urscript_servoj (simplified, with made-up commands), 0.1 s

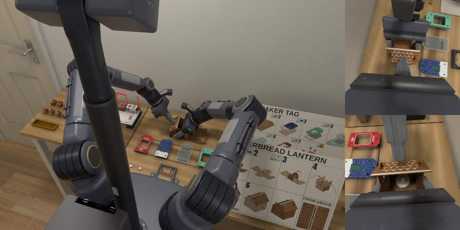R joints 9 80 23 66 -4 40 86, 569 31 19, -5 64 -76, 100 7 0, 77. L joints 14 63 21 80 -8 38 -84, 566 63 85, 4 -56 -83, -100 -8 0, 0. Torso joints 573. Base. Camera -309 -215 974, 70 22 -68, 30 -95 0
right: servoj([0.1546, 1.3893, 0.3994, 1.1480, -0.0715, 0.6917, 1.4956])
right: rq_move(76)
left: servoj([0.2488, 1.0915, 0.3706, 1.3887, -0.1382, 0.6694, -1.4678])
left: rq_move(255)
set_torso([0.573])
set_base([0.000, 0.000, 0.0000])

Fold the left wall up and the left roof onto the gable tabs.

right: servoj([0.1542, 1.3899, 0.3983, 1.1478, -0.0723, 0.6906, 1.4957])
right: rq_move(80)
left: servoj([0.2880, 1.0908, 0.4024, 1.3910, -0.1247, 0.6776, -1.5020])
set_base([0.000, 0.000, 0.0001])
